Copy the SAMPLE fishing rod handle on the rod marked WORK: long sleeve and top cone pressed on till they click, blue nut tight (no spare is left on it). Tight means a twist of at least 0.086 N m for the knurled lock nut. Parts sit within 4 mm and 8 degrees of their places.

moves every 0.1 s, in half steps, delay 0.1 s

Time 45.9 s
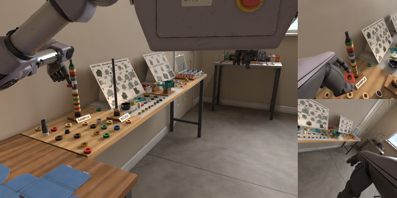C518 R602535481500600500502500600096t515488623i526605624m505606625r484606622l460602603e648431416 L407551496533593516552497415014t515474624i522435626m505455563r488458556l472460551e401519387

L562420549499530498500t502496499i500504499m500500502r500500502l500500501
L563426553500528500500t502497499i500503499m500501503r500501503l500501503
L566434558500526500500t501496499i499504499m500501504r500502503
L571442559498524501500r500501502
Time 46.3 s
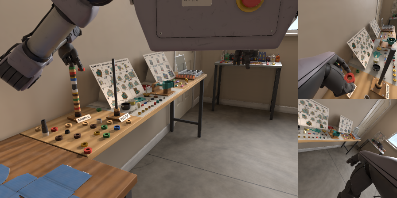C518 R602535481500600500502500600096t515488623i526605624m505606625r484606622l460602603e648431416 L420535506536593509532496405015t516475624i522434625m505456566r488458558l473461553e413526407

L580452556500522500500t500495499i499505499
L585462551500518500500
L584478538500512500500
L579490529500506500500m500500499
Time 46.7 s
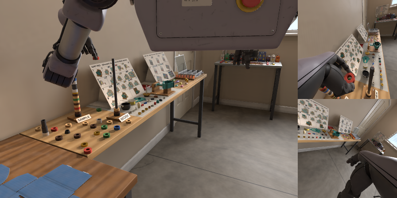C518 R602535481500600500502500600096t515488623i526605624m505606625r484606622l460602603e648431416 L437525517538593503518496402015t515475624i522434626m505456567r488459560l473461554e433529428

L568500518
L552504508
L534504503
L521504502
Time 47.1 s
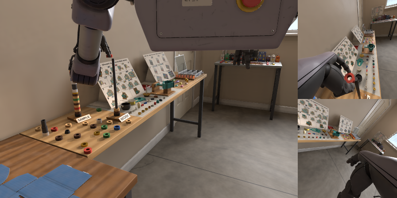C518 R602535481500600500502500600096t515488623i526605624m505606625r484606622l460602603e648431416 L451525521538593503517496401015t515475624i522434626m505456567r488459560l473461554e446532433

L509502502
hold
hold
hold
hold
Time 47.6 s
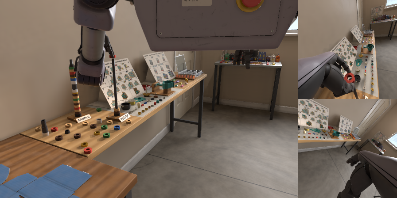C518 R602535481500600500502500600096t515488623i526605624m505606625r484606622l460602603e648431416 L453525521538593503517496401015t515475624i522434626m505456567r488459560l473461554e447532433

L502502499
L504506499
L504510499
L502518499
L500538500
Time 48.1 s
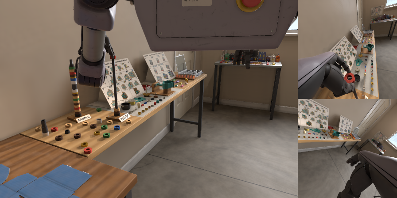C518 R602535481500600500502500600096t515488623i526605624m505606625r484606622l460602603e648431416 L453528521537593503517496401015t515475624i522434626m505456567r488459560l473461554e448533432

L499560498
L499584498
L500600500
L502610499t501494499i499506498
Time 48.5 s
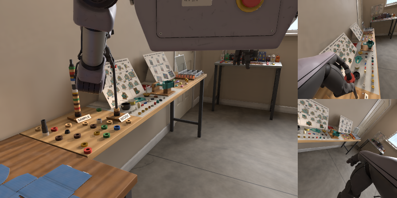C518 R602535481500600500502500600096t515488623i526605624m505606625r484606622l460602603e648431416 L453544521538593502516496401015t515475624i522434626m505456567r488459560l473461554e449539425

L502610499t501493499i499507498r500500499l500500499
L500612500t502492499i499508498m500499499r500499498
L498606501t502490498m500499498l500499498
L500608500t502489498i499510497m500499497r500499498
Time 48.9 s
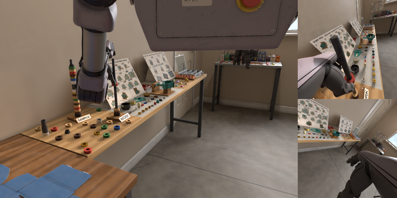C518 R602535481500600500502500600096t515488623i526605624m505606625r484606622l460602603e648431416 L453568521538593502516496401015t516475624i522435625m505456566r488458558l473461553e452544418

L500608500r500499498l500499498
L499598498t501490498i499509497
L500586500t501491498i499508498m500500499
L500562500t501492498
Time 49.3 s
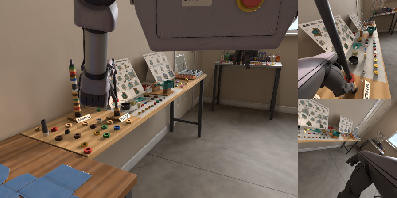C518 R602535481500600500502500600096t515488623i526605624m505606625r484606622l460602603e648431416 L453589521538593502516496401015t515475624i522435625m505455563r488457556l472460551e454546416

L500538500
L500518500t502494499i499507498
Lt502496500i500504499m500500502r500501501l500500501
Lm500501503r500501503l500501502
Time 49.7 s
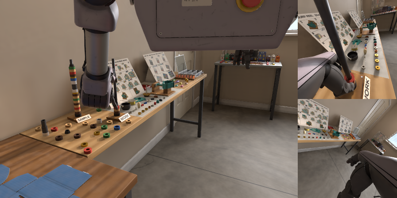C518 R602535481500600500502500600096t515488623i526605624m505606625r484606622l460602603e648431416 L453594521538593503517496401015t516475624i522435625m505455563r488457556l472460551e455547416

Lm500501504r500502503l500501503
L500500500t500495499r500501503
Lt500497499i500503499r500500501
L498500501t500499500i500501500m500500499r500499499l500500499
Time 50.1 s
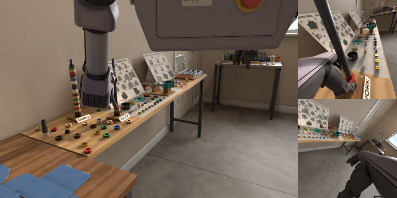C518 R602535481500600500502500600096t515488623i526605624m505606625r484606622l460602603e648431416 L453594521538593503517496401015t516475625i522434625m505456567r488459560l473461554e455547416

L496500499t500501500i500499500
L487500499
L474502497t500501500i500499500
L451504489t500501500i500499500
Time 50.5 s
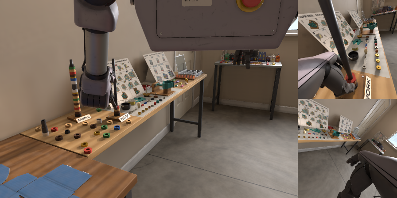C518 R602535481500600500502500600096t515488623i526605624m505606625r484606622l460602603e648431416 L451594520537593503517496401017t516477625i522433626m505456566r488458558l473461553e453546416

L431506478t500503500i500497500m500500501r500501501l500500501
L420504460t500506500i501493500m500500505r500502504l500501504
L416502445t500508500i501491500m500500506r500501505l500501505
L413502437t499509500i501489500m500500506r500501505
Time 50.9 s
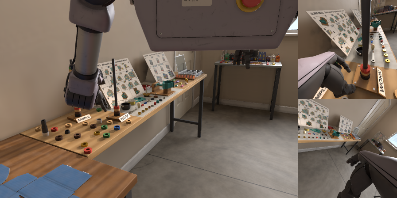C518 R602535481500600500502500600096t515488623i526605624m505606625r484606622l460602603e648431416 L437595514537593503517496401023t516481625i523428626m505457569r489459561l473462555e444545412

L415502435r500500504l500500503
L415500441m500500502
L407502445r500500502
L407502458m500500501
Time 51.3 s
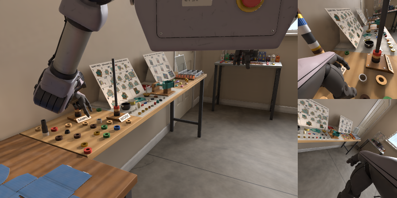C518 R602535481500600500502500600096t515488623i526605624m505606625r484606622l460602603e648431416 L415596500537593503517496401035t515488625i524419626m505457573r489460566l473462559e424540397

L412502469
L424504480
L436508487
L457512494
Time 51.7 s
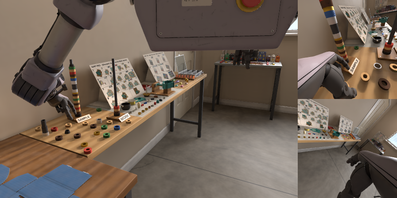C518 R602535481500600500502500600096t515488623i526605624m505606625r484606622l460602603e648431416 L398597495538593503517496401036t515488625i524419626m505457574r489460566l473462559e416534397

L472514498
L487516498
L496516499
L500512500
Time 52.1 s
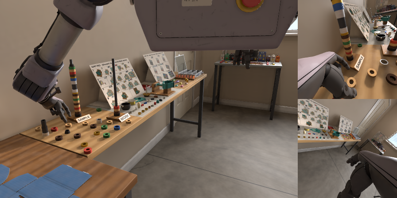C518 R602535481500600500502500600096t515488623i526605624m505606625r484606622l460602603e648431416 L394600494538593503517496401036t515488625i524419626m505457574r489460566l473462559e416533400

L502508499
hold
hold
hold
L498510501t500497500i500503500
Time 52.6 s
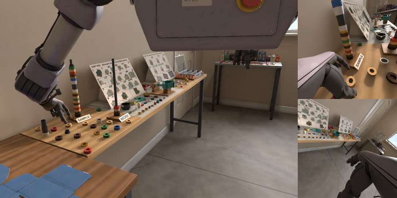C518 R602535481500600500502500600096t515488623i526605624m505606625r484606622l460602603e648431416 L395601494538593503517496401036t515488625i524419626m505457574r489460566l473462559e416533400

L498520501t500494500i499507500
L499528502t500491500i499510500
L498530501t500489500i499511500
L500526500t500490500i499505500
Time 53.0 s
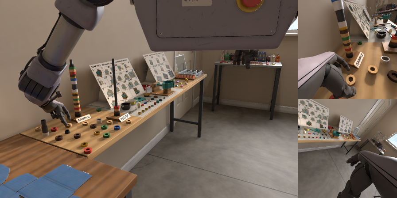C518 R602535481500600500502500600096t515488623i526605624m505606625r484606622l460602603e648431416 L394605494538593502517496401025t515482625i523427626m505457574r489460566l473462559e419534404

L500516500t500497500i499505500
Lt500496500
Lt500496499i500505499
Lt500491498i499509498m500500498r500500498l500500499
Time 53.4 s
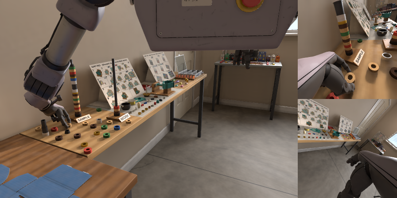C518 R602535481500600500502500600096t515488623i526605624m505606625r484606622l460602603e648431416 L394608495538593503517496401017t516476625i522433626m505457574r489460566l473462559e419534405

Lt500488497i499511497m500500497r500500497l500500497
Lm500500497
L500492500t500488497m500500497r500500497
L502482499t501489498m500500497r500500497l500500498
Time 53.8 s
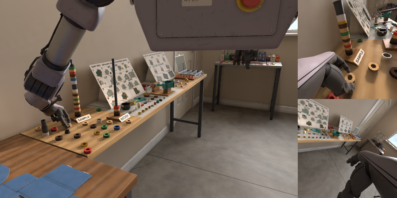C518 R602535481500600500502500600096t515488623i526605624m505606625r484606622l460602603e648431416 L394607495538593502517496401014t514474624i522434625m505456571r489460563l473462556e419534405

L506464500t502492498i499508498m500500497l500500498
L512446499t503495499i500505499m500500497r500500497l500500498
L520426498t502495499m500500497r500499498l500499498
L533414499t502495499i500504499m500500499l500499499
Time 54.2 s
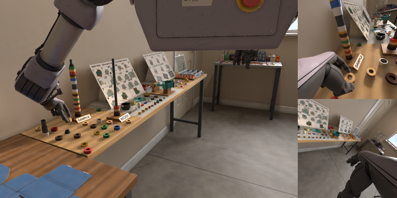C518 R602535481500600500502500600096t515488623i526605624m505606625r484606622l460602603e648431416 L397596494537593503517496402015t515475624i522434626m505456567r489459559l473462554e415533397

L542406501i500505499r500499500
L545402504t501494499l500500501
L546404508t501493499i500507498
L547402512t501492499i499509498m500499499r500500499l500500499
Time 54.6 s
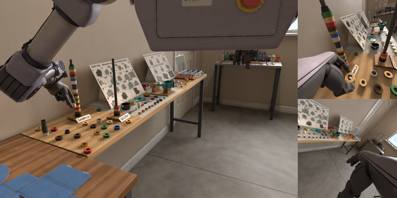C518 R602535481500600500502500600096t515488623i526605624m505606625r484606622l460602603e648431416 L406576495537593503517496402015t515475624i522433626m505456567r488458559l473461554e408528389

L546404516i499508498m500499498
L543408521r500499498
L543408525t501494499i499506499
L542408530t501495499i500504499m500500501r500500501l500500501
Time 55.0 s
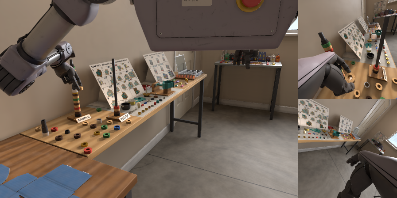C518 R602535481500600500502500600096t515488623i526605624m505606625r484606622l460602603e648431416 L415556499537593503517496402015t515475625i522434626m505455565r488458558l473461553e406525392

L541408536t501496499m500501502r500501502
L543412542t501497499i500503499m500501503r500501503l500500502
L550416544m500501504r500501503l500501502
L557424546r500501503l500501503
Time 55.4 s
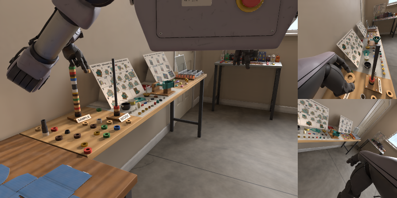C518 R602535481500600500502500600096t515488623i526605624m505606625r484606622l460602603e648431416 L425537507537593503517496402015t515475624i522433626m505457568r488459560l473461555e414527408

L566436548t501494499i500506499
L574448548t501490498i499510497m500499498r500500499l500499499
L578466540t501492499i499508498m500500497r500500497l500500498
L576482532t501495499i500505499m500500497l500500498
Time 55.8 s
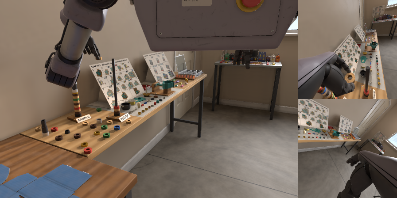C518 R602535481500600500502500600096t515488623i526605624m505606625r484606622l460602603e648431416 L440525517538593503517496401015t515475624i522434625m505456568r489459561l473461555e433530427

L562498522m500500499r500499499l500500499
L550504515
L534504509m500500501
L523504506
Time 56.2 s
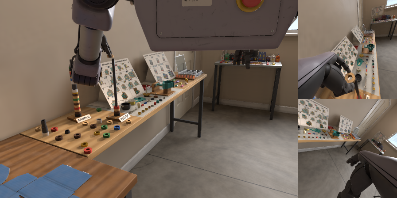C518 R602535481500600500502500600096t515488623i526605624m505606625r484606622l460602603e648431416 L452525520538593502517496401015t515475624i522434626m505456567r488458560l473461554e446532433

hold
hold
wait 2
L502502499
L502504499
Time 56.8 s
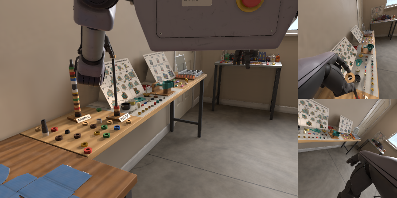C518 R602535481500600500502500600096t515488623i526605624m505606625r484606622l460602603e648431416 L453525521537593503517496401015t515475624i522434626m505456567r488458560l473461554e447532433

L499510498
L499516498
L500534500
L500556500
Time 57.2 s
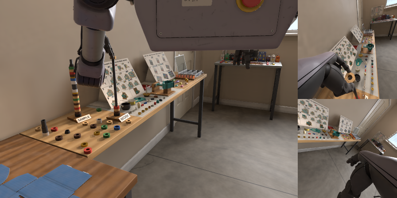C518 R602535481500600500502500600096t515488623i526605624m505606625r484606622l460602603e648431416 L453528520537593503517496401015t515475624i522434626m505456567r488458560l473461554e448534431

L500580500
L500596500
L500604500
L500606500
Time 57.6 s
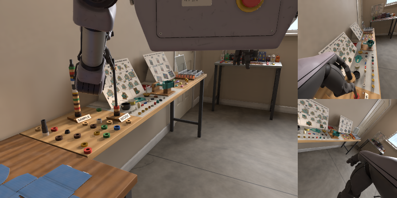C518 R602535481500600500502500600096t515488623i526605624m505606625r484606622l460602603e648431416 L453546521538593502517496401015t515475624i522434626m505456568r488458560l473461554e449540423

L500604500
L499606498
L499604498
L502604499
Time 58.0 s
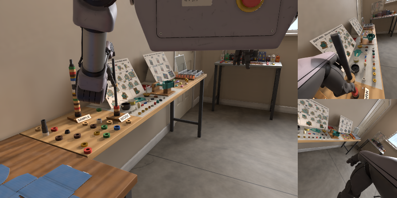C518 R602535481500600500502500600096t515488623i526605624m505606625r484606622l460602603e648431416 L453569521538593502516496401015t515475624i522434626m505456568r488458560l473461554e452545417

L502594499
L500578500
L500558500
L500538500
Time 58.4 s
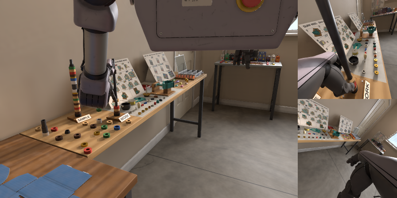C518 R602535481500600500502500600096t515488623i526605624m505606625r484606622l460602603e648431416 L453588520538593502516496401015t515475624i522434626m505456568r488458560l473461554e454546416

L500518500
hold
hold
L498500501t501496500i500504499r500500501l500500501
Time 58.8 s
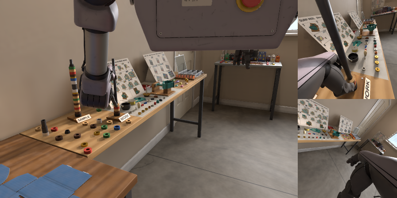C518 R602535481500600500502500600096t515488623i526605624m505606625r484606622l460602603e648431416 L453591520538593503517496401015t515475624i522434626m505456568r488458560l473461554e455547415

L496500499t500499500i500501500r500500501l500500501
L487504498t500501500i500499500r500500499l500500499
L476508495500498500500r500500499l500500499
L455512480500492500500t500501500i500499500
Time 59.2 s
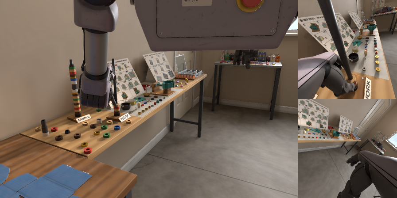C518 R602535481500600500502500600096t515488623i526605624m505606625r484606622l460602603e648431416 L451591520537593503517496401016t516476625i522433626m505456568r488458560l473461554e453546415

L441512461500484500500t500502500i500498500r500500501l500500501
L436512435500476500500t500505500i501494500m500500503r500501503l500501503
L443510416500470500500t500508500i501492500m500500505r500501505l500501504
L448510407500468500500t500510500i501490500m500500505l500501504
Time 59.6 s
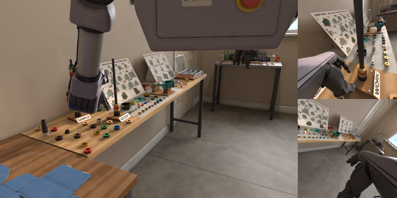C518 R602535481500600500502500600096t515488623i526605624m505606625r484606622l460602603e648431416 L439594510537593508530496405021t516479625i523429626m505456569r489459561l473462556e444550400

L454508411500470500500t500509500i501491500m500500504r500501503
L463510427500478500500t500505500l500500502
L469512442500486500500r500500501
L478516459r500500501
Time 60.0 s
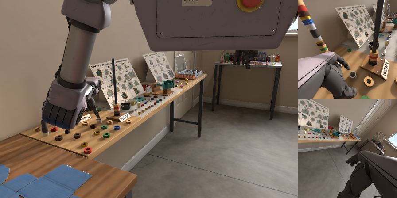C518 R602535481500600500502500600096t515488623i526605624m505606625r484606622l460602603e648431416 L429596493534593515548496412036t515488625i524419626m505457574r489460565l473462559e436550382

L487518477
L495518491
L499514498
L500510500
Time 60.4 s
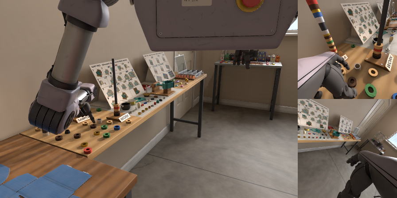C518 R602535481500600500502500600096t515488623i526605624m505606625r484606622l460602603e648431416 L427599489534593515549496413036t515489625i524419626m505457574r489460566l473462559e435549379

L500508500
hold
hold
L500500500
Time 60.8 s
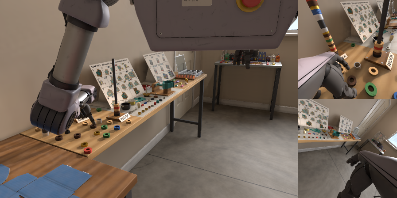C518 R602535481500600500502500600096t515488623i526605624m505606625r484606622l460602603e648431416 L427601489534593515549496413036t515489625i524419626m505457574r489460566l473462559e435549379

hold
L500502500t500499500i500502500
L501510502t500495500i500505500
L501520504t499492500i499509500
L501528504t500489500i499510500
L499530502t500489500i500506500
